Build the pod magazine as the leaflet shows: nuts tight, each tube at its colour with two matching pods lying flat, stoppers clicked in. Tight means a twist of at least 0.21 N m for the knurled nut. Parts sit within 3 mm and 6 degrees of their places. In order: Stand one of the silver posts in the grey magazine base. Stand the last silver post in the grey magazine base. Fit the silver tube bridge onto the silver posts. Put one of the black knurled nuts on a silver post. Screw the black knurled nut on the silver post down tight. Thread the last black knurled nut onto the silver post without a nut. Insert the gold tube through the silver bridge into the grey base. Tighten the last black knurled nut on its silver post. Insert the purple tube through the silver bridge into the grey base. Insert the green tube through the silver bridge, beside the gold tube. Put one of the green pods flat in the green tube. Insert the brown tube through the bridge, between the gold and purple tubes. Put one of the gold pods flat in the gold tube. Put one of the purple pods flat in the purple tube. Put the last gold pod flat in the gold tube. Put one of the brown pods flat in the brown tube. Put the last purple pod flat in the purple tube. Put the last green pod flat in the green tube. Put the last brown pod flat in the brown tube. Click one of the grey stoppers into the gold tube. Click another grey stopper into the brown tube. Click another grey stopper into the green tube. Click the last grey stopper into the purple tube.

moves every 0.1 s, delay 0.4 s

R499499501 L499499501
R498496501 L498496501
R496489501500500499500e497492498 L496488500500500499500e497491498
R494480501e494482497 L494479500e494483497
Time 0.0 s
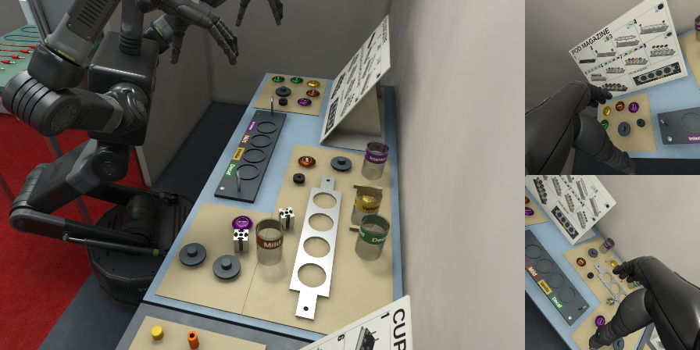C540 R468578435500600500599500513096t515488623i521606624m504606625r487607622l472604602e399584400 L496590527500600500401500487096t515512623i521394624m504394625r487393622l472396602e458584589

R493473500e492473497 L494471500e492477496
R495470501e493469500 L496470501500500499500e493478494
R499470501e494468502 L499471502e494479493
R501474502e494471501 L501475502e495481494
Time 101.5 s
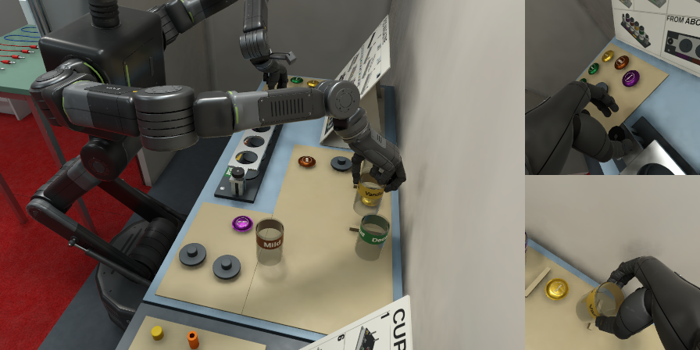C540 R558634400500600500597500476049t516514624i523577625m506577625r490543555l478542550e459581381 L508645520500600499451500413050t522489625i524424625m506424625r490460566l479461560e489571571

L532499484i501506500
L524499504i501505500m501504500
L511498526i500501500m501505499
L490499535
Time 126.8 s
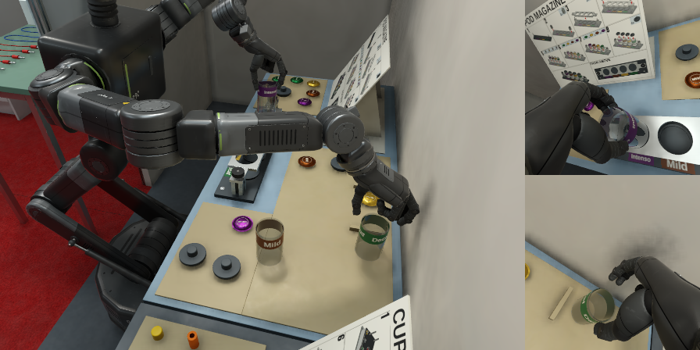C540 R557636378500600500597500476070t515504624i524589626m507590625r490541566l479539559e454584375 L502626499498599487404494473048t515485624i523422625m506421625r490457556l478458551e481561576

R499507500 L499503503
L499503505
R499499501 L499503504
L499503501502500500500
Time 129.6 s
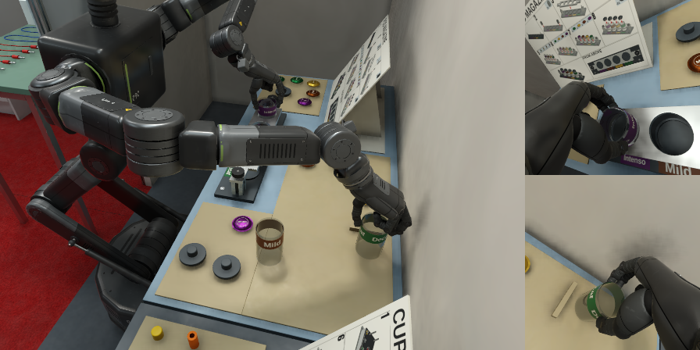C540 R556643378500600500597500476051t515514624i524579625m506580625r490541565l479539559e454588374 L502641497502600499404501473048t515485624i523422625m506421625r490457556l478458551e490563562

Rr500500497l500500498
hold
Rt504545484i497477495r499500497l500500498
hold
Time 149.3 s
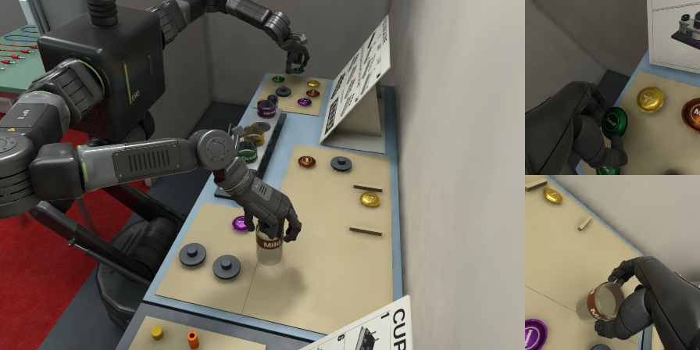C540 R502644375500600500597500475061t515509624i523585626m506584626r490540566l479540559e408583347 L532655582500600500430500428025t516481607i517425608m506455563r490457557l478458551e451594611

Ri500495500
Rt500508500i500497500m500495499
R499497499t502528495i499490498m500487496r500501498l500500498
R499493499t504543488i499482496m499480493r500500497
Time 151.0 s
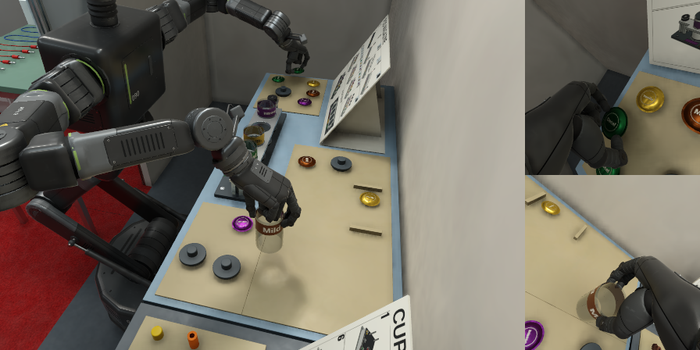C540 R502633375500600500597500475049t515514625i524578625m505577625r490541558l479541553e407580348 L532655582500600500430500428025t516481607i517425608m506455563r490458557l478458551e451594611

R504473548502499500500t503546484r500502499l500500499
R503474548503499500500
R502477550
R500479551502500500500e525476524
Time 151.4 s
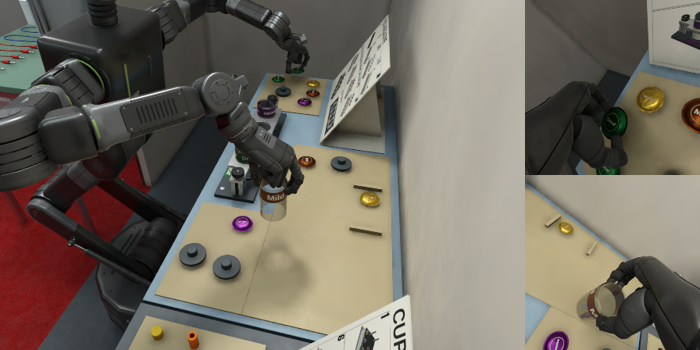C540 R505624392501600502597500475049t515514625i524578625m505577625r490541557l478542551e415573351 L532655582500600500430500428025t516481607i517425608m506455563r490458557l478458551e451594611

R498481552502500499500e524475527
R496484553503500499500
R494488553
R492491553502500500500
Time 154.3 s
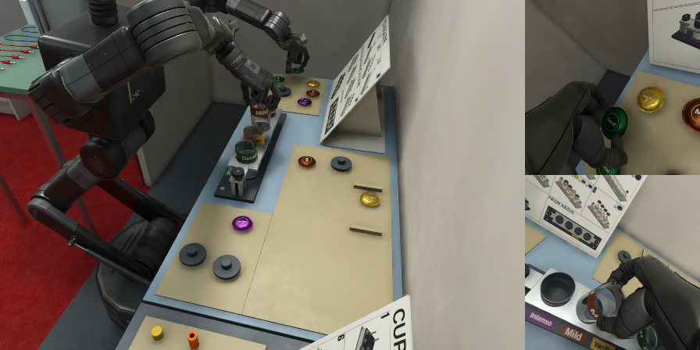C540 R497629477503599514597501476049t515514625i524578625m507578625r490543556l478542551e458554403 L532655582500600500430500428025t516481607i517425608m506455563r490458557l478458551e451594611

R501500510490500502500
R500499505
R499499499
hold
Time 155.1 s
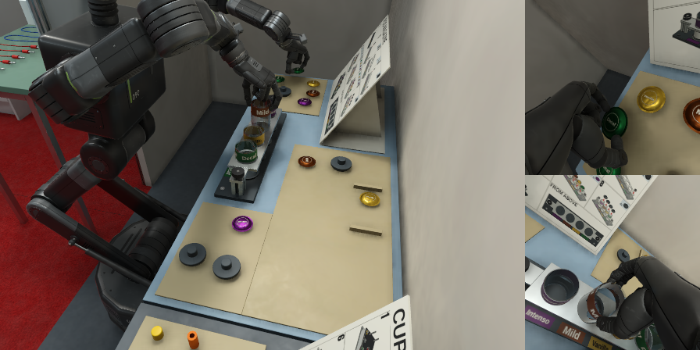C540 R498631480500600502597501475049t515514625i524578625m507578626r490543556l478542551e460553411 L532655582500600500430500428025t516481607i517425608m506455563r490458557l478458551e451594611

R499524500
R499522500
R498515498t506546484m499476492
R498506498500499499500
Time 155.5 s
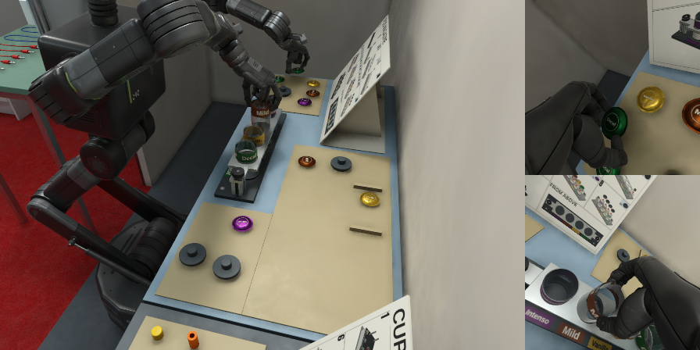C540 R498632479500600502597500475049t515514625i524578625m507578626r490543556l478542551e461554412 L532655582500600500430500428025t516481607i517425608m506455563r490458557l478458551e451594611

R500500499
hold
R500499501
hold
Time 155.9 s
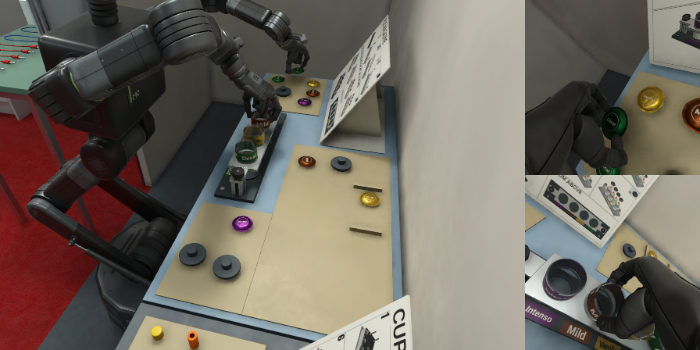C540 R498641480500600501597501475049t515514625i524578625m507578626r490543556l478542551e464558414 L532655582500600500430500428025t516481607i517425608m506455563r490458557l478458551e451594611

R498500500
hold
R498500499
R499501498
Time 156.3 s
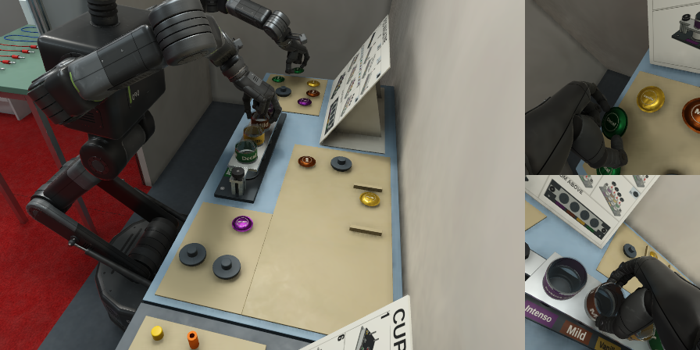C540 R498641480500600501597500476049t516514625i524578625m507577625r490543556l478542551e464558414 L532655582500600500430500428025t516481607i517425608m506455563r490458557l478458551e451594611

R500502498
R500504499
hold
hold
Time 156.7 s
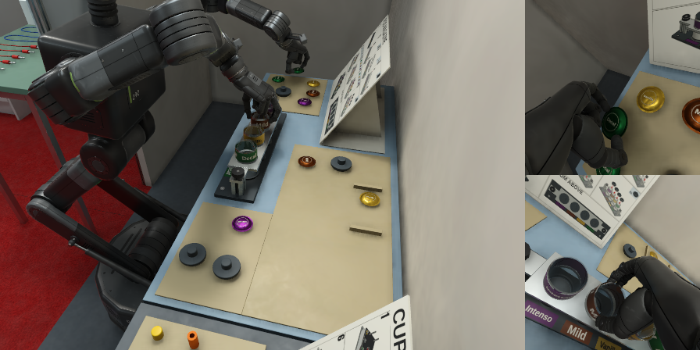C540 R498641480501600500597500476049t516514625i523578625m507577625r490543556l478542551e464558414 L532655582500600500430500428025t516481607i517425608m506455563r490458557l478458551e451594611

hold
R500500499
R500497499
R500496499
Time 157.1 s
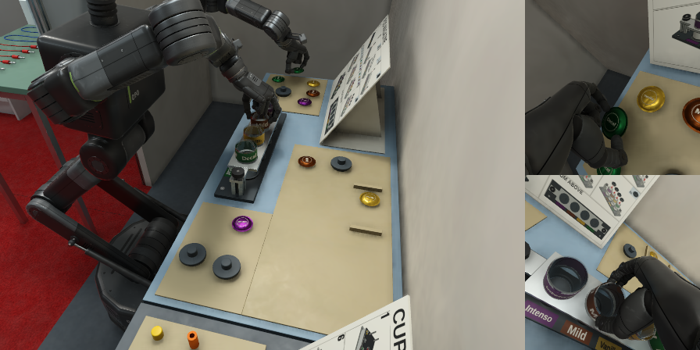C540 R498641480501600501597499476049t516513625i523577625m507577625r490543556l478542551e464558414 L532655582500600500430500428025t516481607i517425608m506455563r490458557l478458551e451594611

hold
hold
hold
hold
R499499500t503546483m499478493
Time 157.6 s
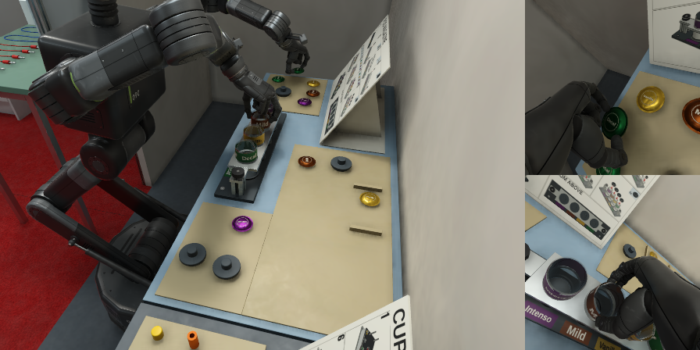C540 R498640479500600501597500476049t516513625i523577625m507577625r490543556l478542551e464558414 L532655582500600500430500428025t516481607i517425608m506455563r490458557l478458551e451594611

R499499500500500501500
R499500499501501501500
R499500498501501501500
R498500497501500501500
R499500498
R500500499
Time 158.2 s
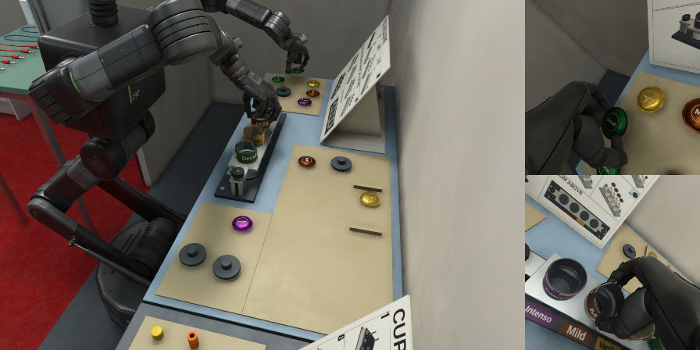C540 R498640480500600500597500476049t516514624i523577625m506577625r490543556l478542551e464558414 L532655582500600500430500428025t516481607i517425608m506455563r490458557l478458551e451594611

R500500501
hold
R498499501
R497499500t502546484
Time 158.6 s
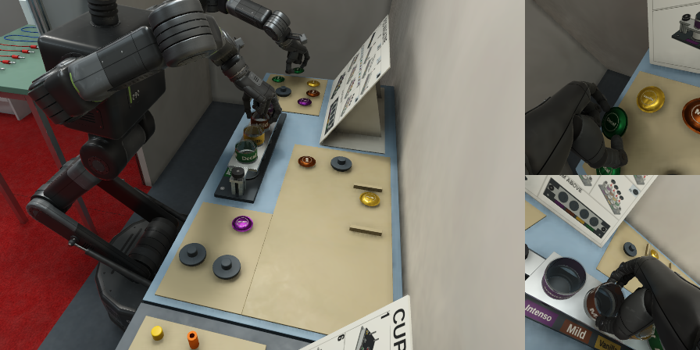C540 R498641479498600502597502476049t516514624i523578625m506577625r490543556l478542551e464558413 L532655582500600500430500428025t516481607i517425608m506455563r490458557l478458551e451594611

R497500499
R498500498
R499501498
R499503499
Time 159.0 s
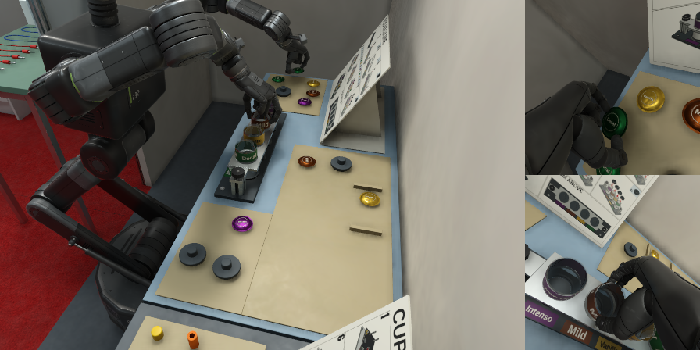C540 R498641480498600502597502476049t516514624i523578625m506577625r490543556l478542551e464559413 L532655582500600500430500428025t516481607i517425608m506455563r490458557l478458551e451594611

hold
hold
R498503499
hold
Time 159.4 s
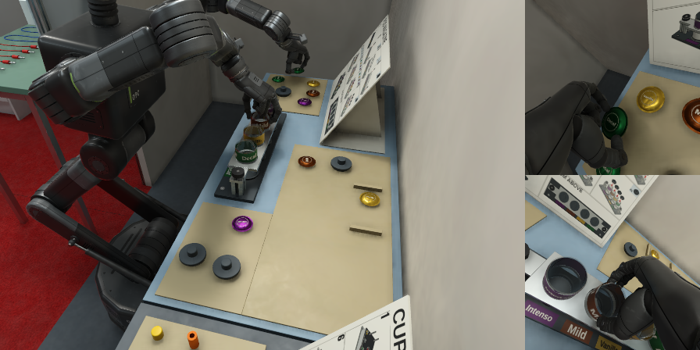C540 R498641479499600502597502476049t514514624i523577625m506577625r490543556l478542551e464559413 L532655582500600500430500428025t516481607i517425608m506455563r490458557l478458551e451594611

hold
R498499499
R498497499
R499496499
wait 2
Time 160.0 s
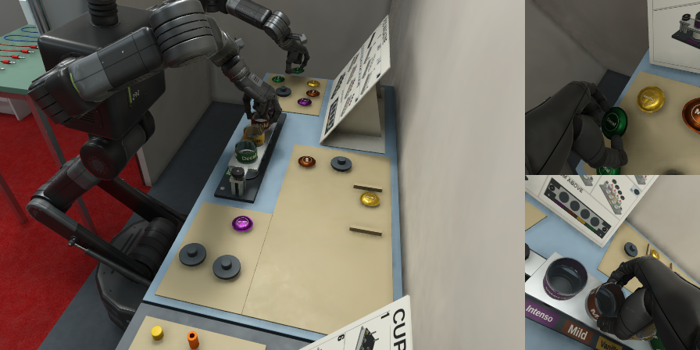C540 R498641479499600502597502476049t514514624i523578625m506577625r490543556l478542551e464559413 L532655582500600500430500428025t516481607i517425608m506455563r490458557l478458551e451594611

hold
Rt505546484m500477492
R499499500499500499500
R499500500498500499500
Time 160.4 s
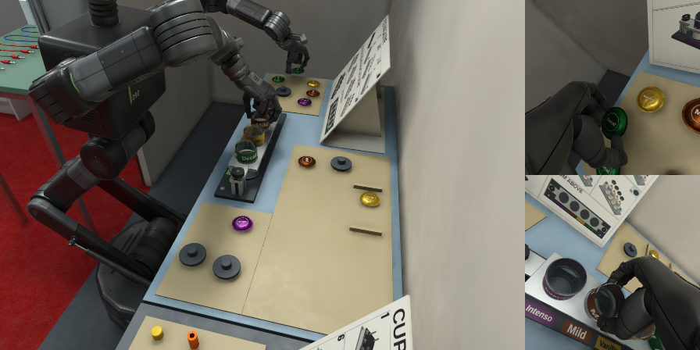C540 R498640479498600502597502476049t514514624i523577625m506577625r490543556l478542551e464558413 L532655582500600500430500428025t516481607i517425608m506455563r490458557l478458551e451594611

R499500500498500499500
R499500499
R499500498
R500500498
R500500500
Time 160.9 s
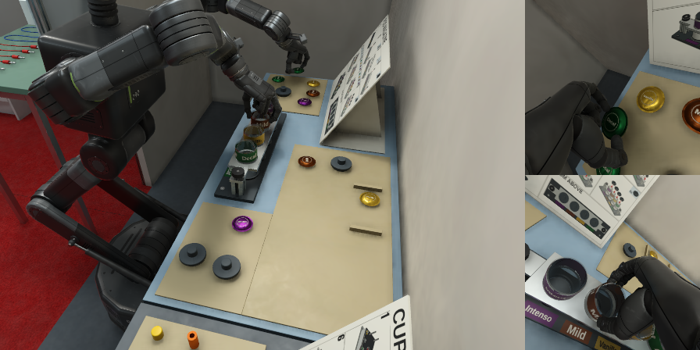C540 R498641480499600500597501476049t514514624i523577625m507577625r490543556l478542551e464558414 L532655582500600500430500428025t516481607i517425608m506455563r490458557l478458551e451594611

Rt506546484
R498500501e503506500
R497500500e505511497
R498500498e504509496
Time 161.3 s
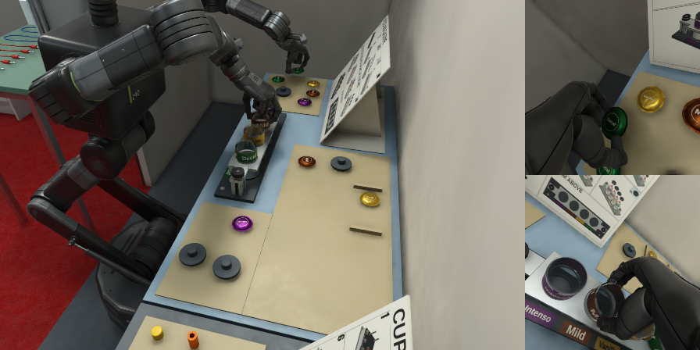C540 R498641479500600499597500476049t514514624i523577625m507577625r490543556l478542551e464558414 L532655582500600500430500428025t516481607i517425608m506455563r490458557l478458551e451594611

hold
R499501498
R499503499
R500503499
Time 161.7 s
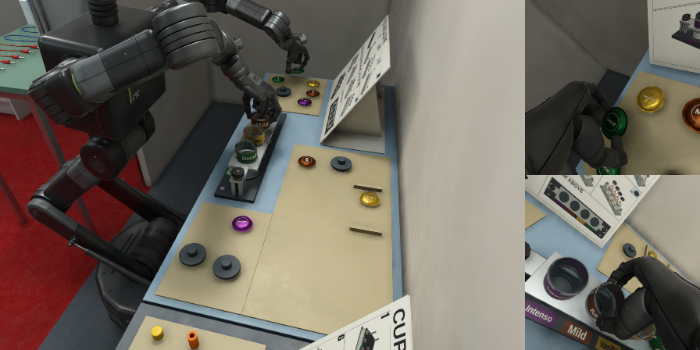C540 R498641480500600499597500476049t515514624i523577625m506577625r490543556l478542551e465560414 L532655582500600500430500428025t516481607i517425608m506455563r490458557l478458551e451594611

R499503499
hold
hold
R499499499
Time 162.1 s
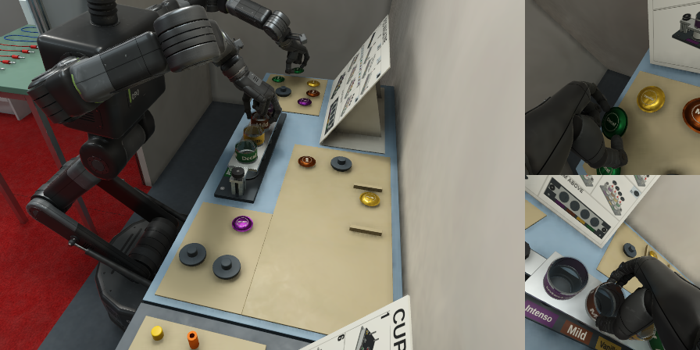C540 R498641480500600500597500476049t516514624i523577625m507577625r490543556l478542551e465561413 L532655582500600500430500428025t516481607i517425608m506455563r490458557l478458551e451594611

R499496499
hold
hold
R499498499
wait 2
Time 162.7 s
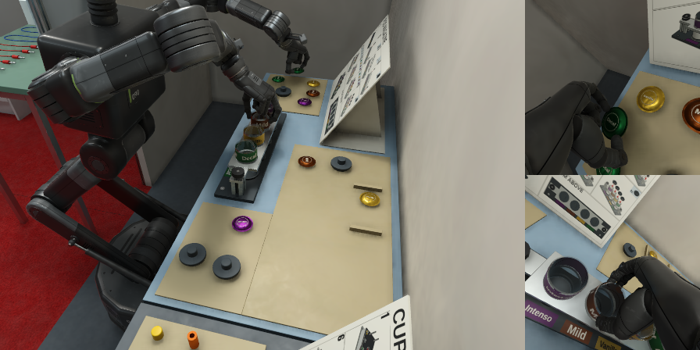C540 R498641480499600499597500476049t516514624i523577625m507577625r490543556l478542551e465561413 L532655582500600500430500428025t516481607i517425608m506455563r490458557l478458551e451594611

hold
R499499499
R499499498501500500500
R499500498
R499501498
hold
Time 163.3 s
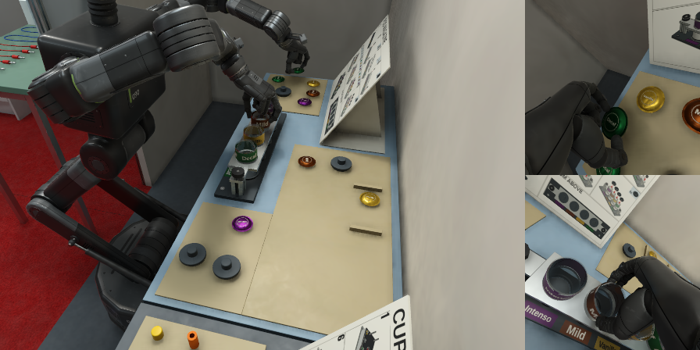C540 R498640480500600499597500476049t516514624i523577625m507577625r490543556l478542551e465561413 L532655582500600500430500428025t516481607i517425608m506455563r490458557l478458551e451594611

R500500500
hold
R499499501
R498499500
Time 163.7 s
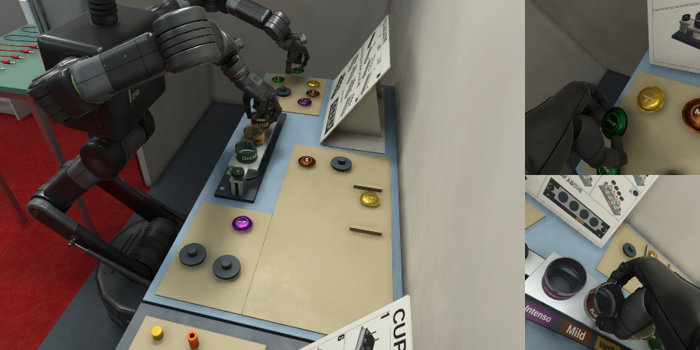C540 R498641479499600500597501476049t516514624i523577625m507577625r490543556l478542551e465561412 L532655582500600500430500428025t516481607i517425608m506455563r490458557l478458551e451594611

R497500499
R498500498
R499500498
R500501499
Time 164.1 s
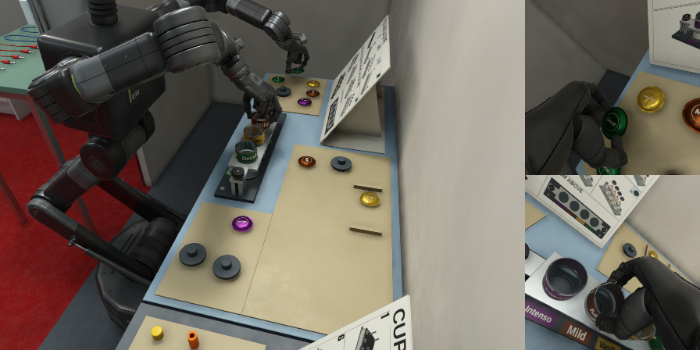C540 R498641480499600500597501476049t516514624i523577625m507577625r490543556l478542551e465561413 L532655582500600500430500428025t516481607i517425608m506455563r490458557l478458551e451594611

R500502500
R499502500
hold
hold
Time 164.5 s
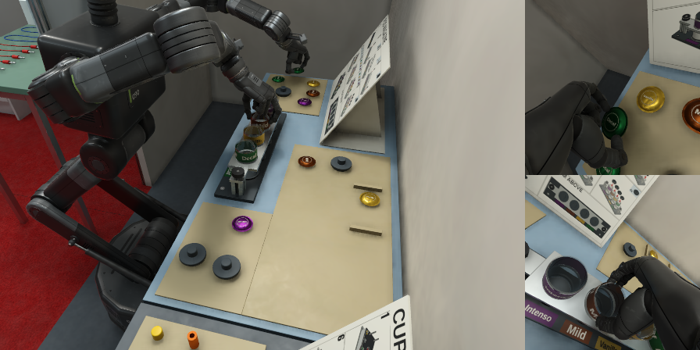C540 R498641479499600500597501476049t516514624i523577625m507577625r490543556l478542551e465561412 L532655582500600500430500428025t516481607i517425608m506455563r490458557l478458551e451594611

Rt501525495i499488498m500488497 L497493485500502500500
Rt499500500i500499500m500499500 L494487471500504500500
Rt500499500i500501500m500501500 L493484462500506500500
Rt500499500i500502500m500502500 L493484463500506500500
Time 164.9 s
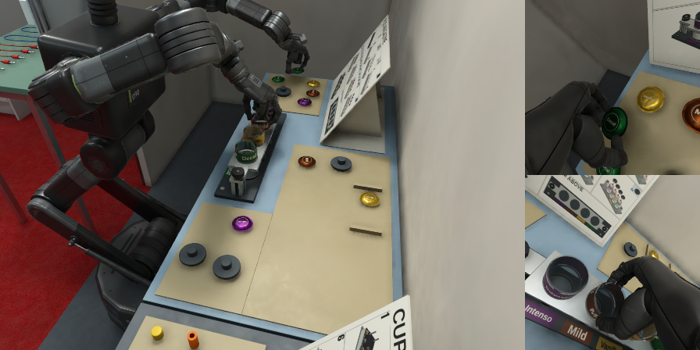C540 R498642479500600500597500476049t516514624i523577625m507577625r490543556l478542551e465562413 L532655582500600500430500428025t516481607i517425608m506455563r490458557l478458551e451594611

Rt501500500i500502500m500502500 L493484463500506500500
Rt500499500i500503500m500503500 L492483461500506500500
Rt500493499i500508500m500508500r500498504l500499503 L492481456500507500500
R499495499t500491500i500512500m500511500r500499503 L491479450500508500500
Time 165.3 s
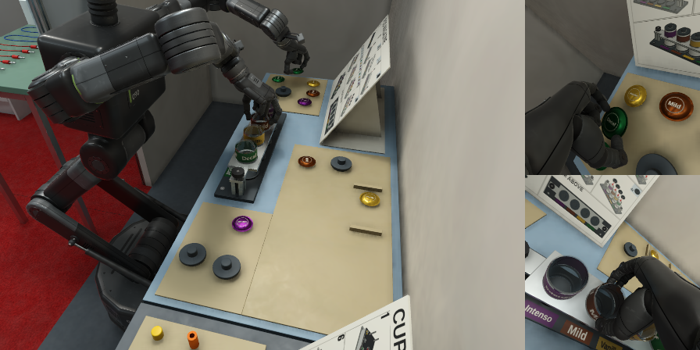C540 R498642479500600500597501476053t515510624i524579625m507578625r490543556l478542551e465562413 L530651571500600500426500432025t516481607i517425608m506455563r490457557l478458551e454592609

R499478495t499494500i500508500m500507500r500498507l501498506 L490479448500509500500
R498460490500498499500t499499500i500502500r500500504l500499504 L489479448500509500500
R496453478500496499500r500500504l500500503 L488479447500509500500e527480475
R493460467500495500500t500501500r500500502l500500502 L487481447500508500500
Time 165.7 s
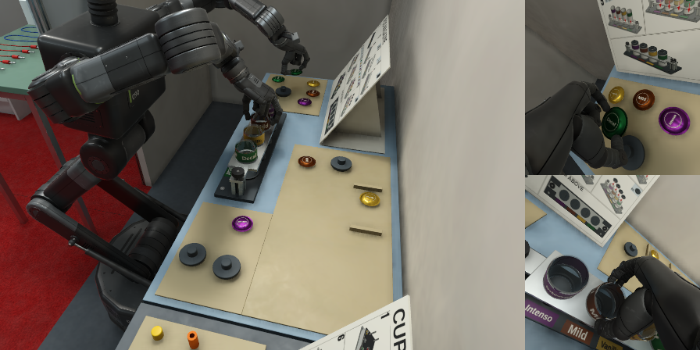C540 R498642479499600500597501476063t516507624i524585625m507584625r490542558l478541552e465562413 L527644555500600500421500439025t516481607i517425608m506455563r490457557l478458551e461589605

R493471455500493500500r500500502 L486483446500508501500
R492481449500492500500 L486485446500509501500
R492488446500491500500r500500502l501500501e466503442 L484487446500509500500e525482463
R491491446500492500500r500499501e462507445 L482489447499509500500e523482461
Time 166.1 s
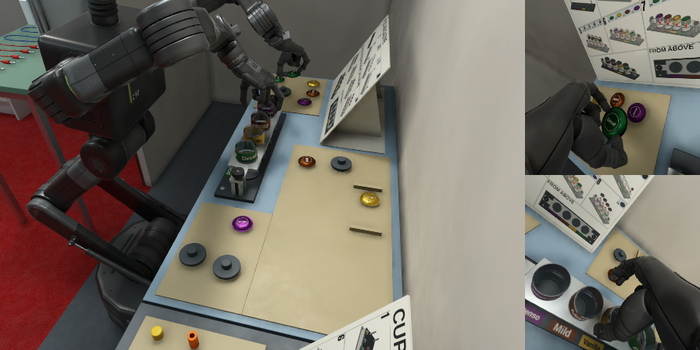C540 R497628474500600500598500479071t515504624i524589625m507589625r490542563l478540557e461556406 L523636534500600500414501450025t516481607i517425608m506455563r490457557l478458551e472582596

R491491447500492500500r500499501e459512447 L481491448499509500500e521484458
R490492446500491500500r500499501l500499501e455517449 L480493448500509500500e520487455
R491492446500491500500 L479495447500509500500e519489453
R491492446500491500500 L478497447500508500500e517491452
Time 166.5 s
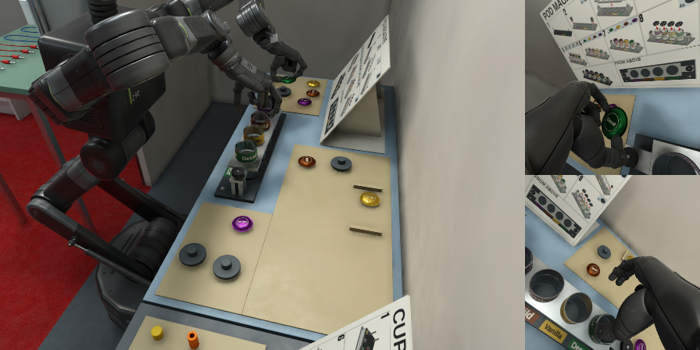C540 R494621454500600500600500490071t515504624i524589625m507589625r490541565l478540558e448554384 L517631512500600501408500460025t516481607i517425608m506455563r490457557l478458551e484575582

R491491447500492500500 L477498448499508501500e513493450
R492491447500492500500 L477499449499508500500e510494450
R492491447499491500500 L477499449500509500500e507495448
R492491447499491500500 L477499449500509500500e503494448
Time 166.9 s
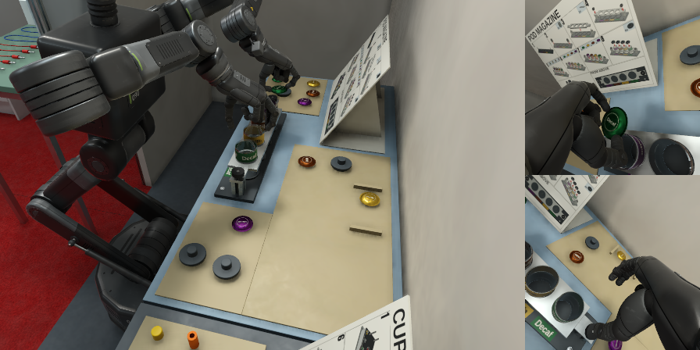C540 R491618432500600501600500502071t515504624i524589625m507589625r490540566l478539559e430560363 L509628491500600500404500472025t517481607i517425608m506455563r490457557l478458551e492569564

R491492448499491500500 L477499449499509500500
R492495452500492501500 L478502452499508500500
R493498457500493500500 L479506456499507500500
R494502464499494500500 L481513461500507500500
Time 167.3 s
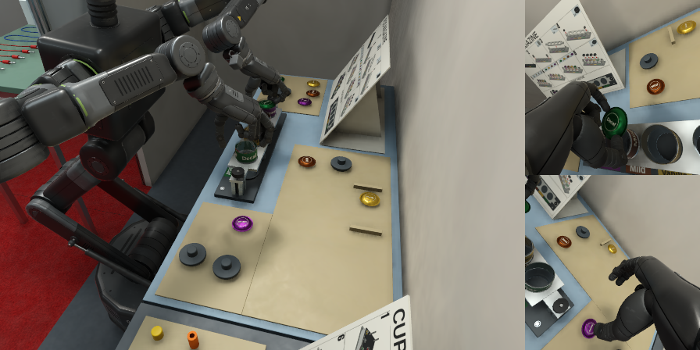C540 R488615410500600500599499514071t515504624i524589625m507589625r490540566l478539560e410571351 L500628470500600501401500483025t517481607i517425608m506455563r490457557l478458551e496566543

R496503478499496500500 L486522472500505500500
L492528483499503500500
R500499501 L496523494e501510487
L499514500499501500500t499494498r500499499
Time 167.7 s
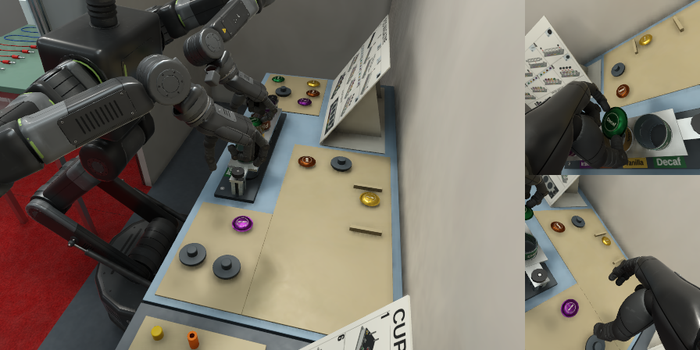C540 R485614391500600501597499524071t515504624i524589625m507589625r490540566l478539560e396581346 L491630450500600500400500494025t517481607i517425608m506455563r490457557l478458551e495566523

L499504501
hold
hold
hold
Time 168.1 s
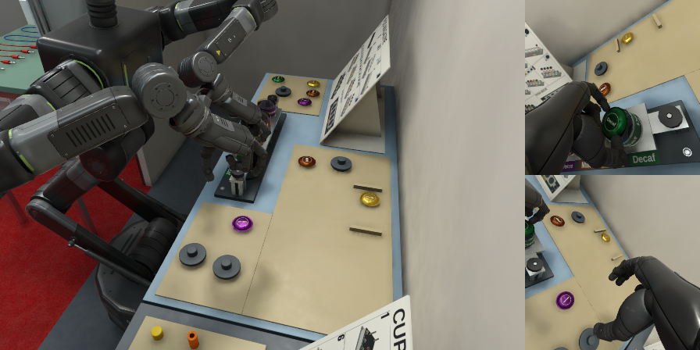C540 R484615386500600500596500527071t515504624i524589625m507589625r490540566l478539560e393583346 L488640444500600500400500498025t517481607i517425608m506455563r490457556l478458551e495571513

hold
hold
hold
R499498503 L500499503
hold
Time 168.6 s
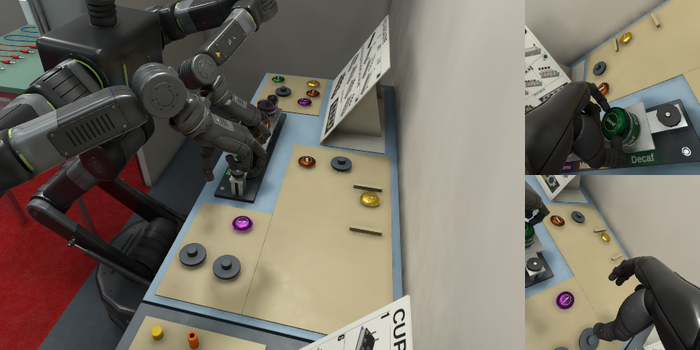C540 R484615386500600500596500527071t515504624i524589625m507589625r490540566l478539560e393583346 L488641444500600500400500498025t516481607i516425608m506455563r490457556l478458551e495572513

hold
L499499502
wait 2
L498499501
hold
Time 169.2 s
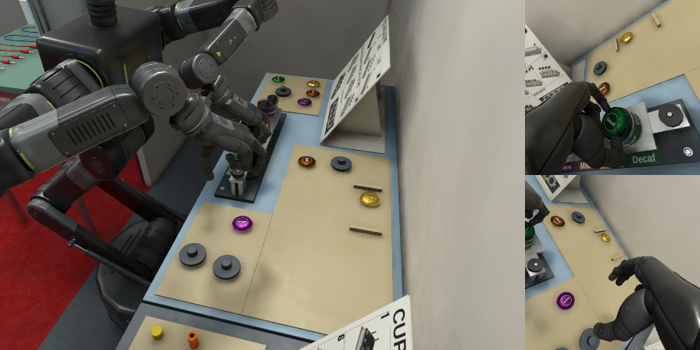C540 R484614387500600500596500527071t515504624i524589625m507589625r490540566l478539560e393583346 L488641444500600500400500498025t516481607i516425608m506455563r490457556l478458551e495572513

L498499500
hold
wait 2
Ri500501500m500499500
Rt500497501i498505501m499487497
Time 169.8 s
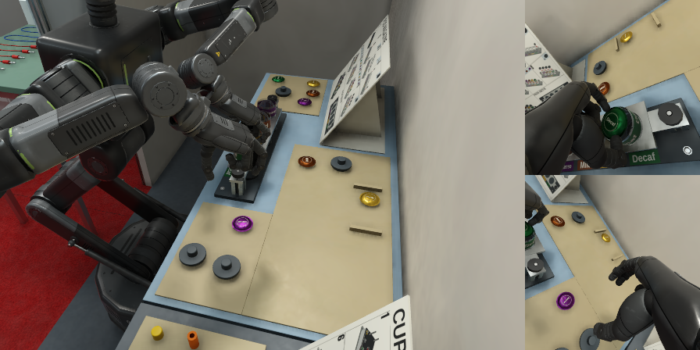C540 R484614387500600500596500527071t515504624i524589625m507589625r490540566l478539560e393583346 L488641444500600500400500498025t516481607i516425608m506455563r490457556l478458551e495572513

Rt500491500i495511500m498466481
Rt500486499i493514498m499460463
Rt500487498i493510497m501469458
Ri496506498m501487471
Lt501494498
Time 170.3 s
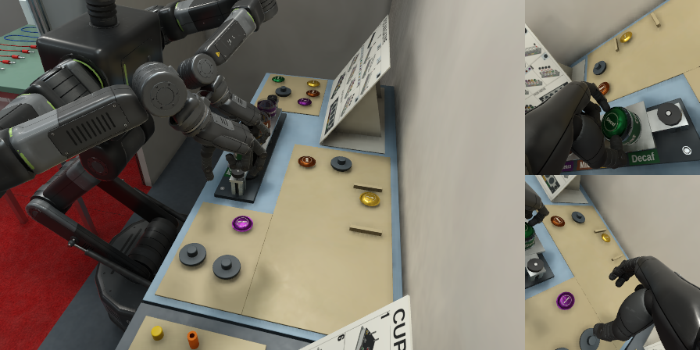C540 R484614387500600500596500527070t515502625i523593626m506581624r490540566l478539560e393583346 L488641444500600500400500498025t516481607i516425608m506455563r490457556l478458551e495572513

Rm500499494
Rm500500496
hold
hold
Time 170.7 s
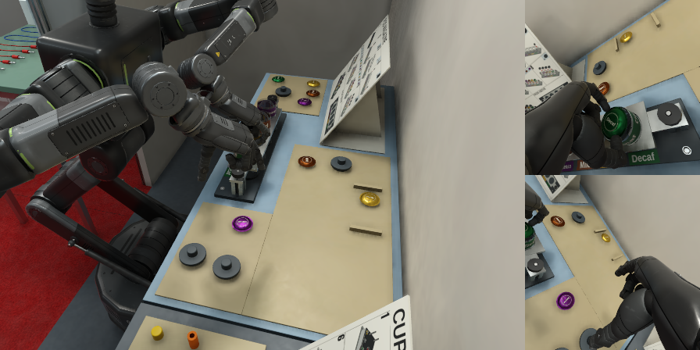C540 R484614387500600500596500527072t515488623i515606623m506544580r490540566l478539560e393583346 L488641444500600500400500498025t516481607i516425608m506455563r490457556l478458551e495572513

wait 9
Rt500511502i500488502 Lt500497499i500503499
Rt500516501i500482499 Lt500501500i500501500
Rt500516499i500483496 Lt499501500i500499500
Rt500511493i500487488 Lt499502501i500498500
Rt500509490i500495493 Lt499502501i500497500
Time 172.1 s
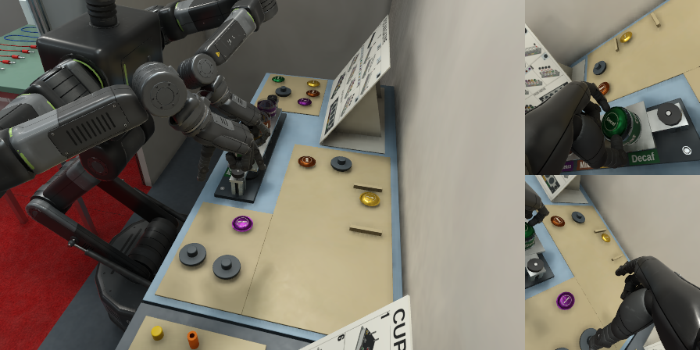C540 R484614387500600500596500527073t515487623i515606623m506544575r490540566l478539560e393583346 L488641444500600500400500498025t517480607i516425608m506455563r490457556l478458551e495572513

Rt500503494i500496492 Lt500504503i499496502m500500501r500501501l500500501
Rt500504493 Lt500505504i499495504m500501505r500502503l501502503
R500501503t500503499i500497499m500500499 L500497504m500500506r500503505l501503504
R501510509t501511498i501492499m500500497r500500497l501501498 L506484514i500499502m500500506r500501506l500501504
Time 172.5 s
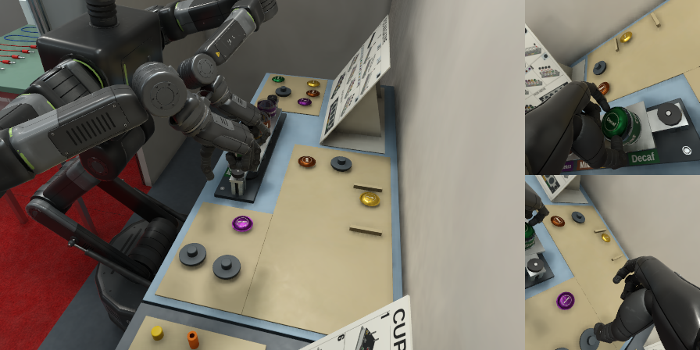C540 R484614387500600500596500527044t515505622i515585619m506544575r490540566l478539560e393583346 L488641444500600500400500498027t516482607i516424608m506455563r490457556l478458551e495572513

R503522515t500501498i500501500m501500500r499500500l501500500 L515472528500501500500m500500506r500501504l500501502
R504531519500499500500t500499497m500500501r500500501 L524474542500502500500m500501505l500500502
R504534519i499505500r500500501e507502500 L527487549500503500500r500500502
R504540516 L529495553500503500500r500500502l501500502
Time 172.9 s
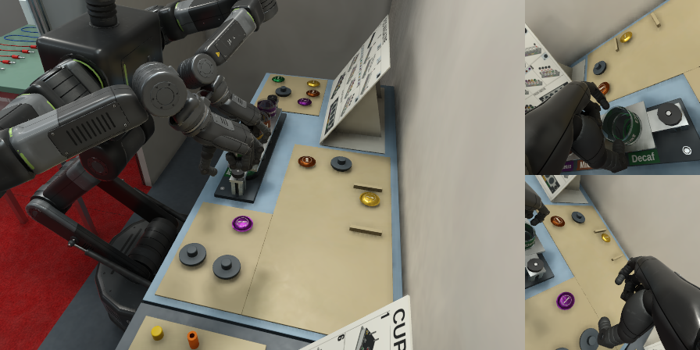C540 R484615387500600500596500527036t515511613i515581612m506544575r490540566l478539560e393583346 L488641444500600500400500498034t516487611i515418612m506456567r490459559l479460554e495572513

R503545513 L529498553500504500500t499500500m500500501r500500502e496503566
R501549509 L529499553500503500500r500500502l500500502e491504567
R500548506 L529499552500503500500l500500502
R500548503 L529498553500503499500
